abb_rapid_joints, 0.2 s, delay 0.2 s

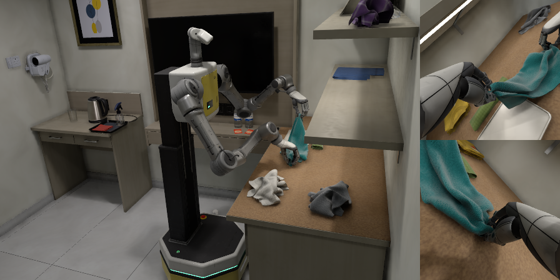R joints 33 21 -65 109 7 -75 54, 537 43 20, 4 2 -100, 89 45 5, 11, tips 18 47 135, 25 77 135, 6 71 136, -11 65 132. L joints 7 40 10 128 53 -89 -1, 534 396 172, 8 -4 -100, -90 43 -8, 3, tips 18 -47 134, 25 -70 135, 7 -63 137, -11 -60 132. Torso joints 765. Base. Camera 884 -1787 887, -37 85 -36, 92 38 -7
T_ROB_R: MoveAbsJ [32.8,20.9,-64.8,109.3,7.0,-75.4,53.6], vmax, fine, tool0;
T_ROB_R: g_MoveTo 10.8;
T_ROB_R: Set_thumb [17.8,46.7,134.9];
T_ROB_R: Set_index [25.1,76.7,135.4];
T_ROB_R: Set_middle [6.2,70.8,135.9];
T_ROB_R: Set_ring [-11.2,65.3,131.7];
T_ROB_L: MoveAbsJ [7.1,39.7,10.5,127.7,53.5,-88.6,-1.2], vmax, fine, tool0;
T_ROB_L: g_MoveTo 2.7;
T_ROB_L: Set_thumb [18.0,-47.5,134.1];
T_ROB_L: Set_index [24.9,-70.1,134.9];
T_ROB_L: Set_middle [7.0,-62.6,136.9];
T_ROB_L: Set_ring [-11.2,-60.4,131.6];
Set_torso [765.3];
Set_base [0.0,0.0,0.0];

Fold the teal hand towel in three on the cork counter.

T_ROB_R: MoveAbsJ [33.0,20.7,-64.8,108.7,7.5,-75.3,53.4], vmax, fine, tool0;
T_ROB_R: g_MoveTo 0.0;
T_ROB_R: Set_thumb [18.4,57.9,130.9];
T_ROB_R: Set_index [24.0,70.3,134.6];
T_ROB_R: Set_middle [6.2,65.2,133.9];
T_ROB_R: Set_ring [-11.2,66.7,131.8];
T_ROB_L: MoveAbsJ [7.2,39.8,10.5,127.7,53.5,-88.6,-1.2], vmax, fine, tool0;
T_ROB_L: g_MoveTo 0.6;
T_ROB_L: Set_thumb [19.0,-61.4,128.1];
T_ROB_L: Set_index [24.3,-63.1,133.0];
T_ROB_L: Set_middle [6.6,-55.0,133.6];
